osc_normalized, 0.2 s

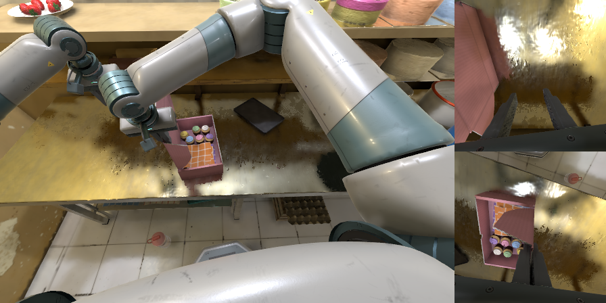R 524 117 218, 34 -3 -94, 1 100 -3, 3. L 690 266 250, 26 -2 -96, 0 100 -2, 54. Base. Head -12 54. Camera 128 -12 662, 57 -12 -81, -20 -98 0

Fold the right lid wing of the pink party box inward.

[-0.045, 0.001, 0.000, -0.001, -0.007, -0.006, 0.95, 0.121, -0.118, -0.039, -0.008, -0.018, 0.000, 0.15, 0.000, 0.000, 0.000, 0.000, 0.000]
